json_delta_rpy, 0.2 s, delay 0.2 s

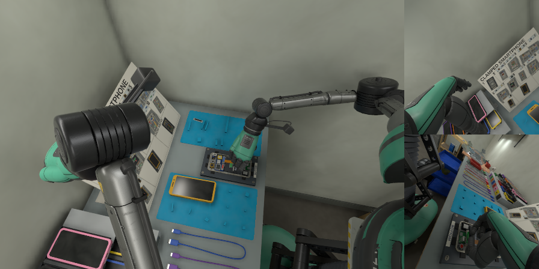R 368 -256 881, 0 2 -100, 15 99 2, 0, tips 18 37 106, 19 57 108, 6 43 74, -10 40 66, -22 39 59. L 603 40 1253, 0 0 -100, -100 0 0, 96, tips 15 12 123, 21 -106 124, 4 -106 125, -13 -107 122, -28 -104 102. Base. Camera 377 127 1617, 20 -51 -84, -94 -35 -1

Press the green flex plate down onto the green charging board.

{"right": {"position": {"x": -0.9, "y": 1.5, "z": -1.2}, "rotation": {"roll": -0.5, "pitch": -0.4, "yaw": 6.2}}}
